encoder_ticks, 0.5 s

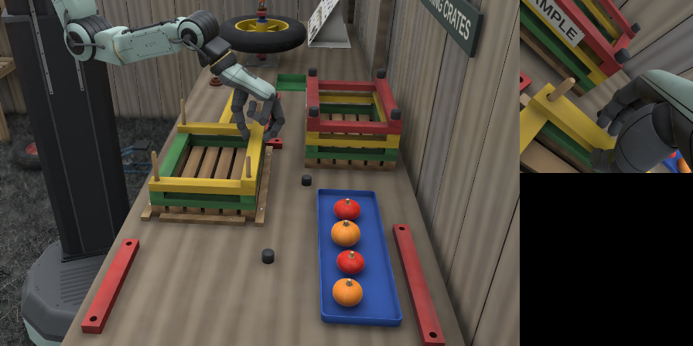R joints -41 15 93 8 -70 -29, 510 418 960, 17 -7 -98, 39 92 1, 29, tips 19 34 148, 30 81 150, 8 81 149, -14 52 67. Torso joints 792. Base. Camera 1505 81 1483, -81 28 -52, 33 94 0
1581,2216,3102,2141,1256,1713,29,19,34,148,30,81,150,8,81,149,-14,52,67,792,0,0,2048

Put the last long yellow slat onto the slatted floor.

1457,2157,3220,2082,1197,1853,57,19,19,149,31,95,150,8,96,149,-14,49,77,792,0,0,2048
